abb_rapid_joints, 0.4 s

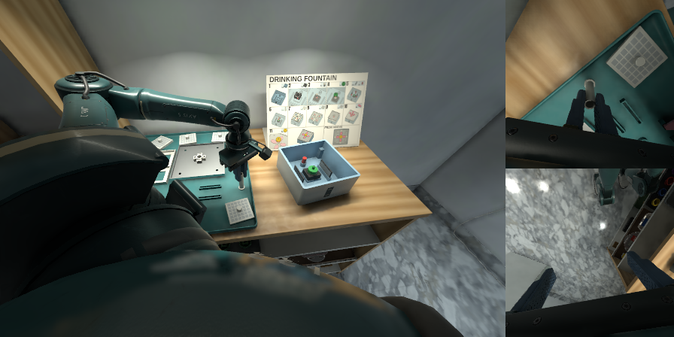R joints -4 118 34 124 -50 96 -134, 295 -294 320, 0 0 -100, 0 100 0, 110. L joints 100 82 -110 128 -96 81 -46, 331 338 72, 0 1 -100, -100 3 0, 15. Torso joints 353. Base. Head 43 46. Camera 88 56 482, 51 48 -71, 69 -73 0
T_ROB_R: MoveAbsJ [-3.6,118.5,34.4,123.7,-49.8,96.0,-134.2], vmax, fine, tool0;
T_ROB_R: g_MoveTo 110.0;
T_ROB_L: MoveAbsJ [99.6,82.4,-110.4,127.7,-95.8,81.1,-46.0], vmax, fine, tool0;
T_ROB_L: g_MoveTo 14.8;
Set_torso [352.8];
Set_base [0.0,0.0,0.0];
Set_head [43.4,45.6];

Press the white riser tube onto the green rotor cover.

T_ROB_L: MoveAbsJ [102.1,82.1,-107.3,127.8,-92.1,85.2,-45.7], vmax, fine, tool0;
T_ROB_L: g_MoveTo 0.0;
Set_base [-0.2,-0.1,0.0];
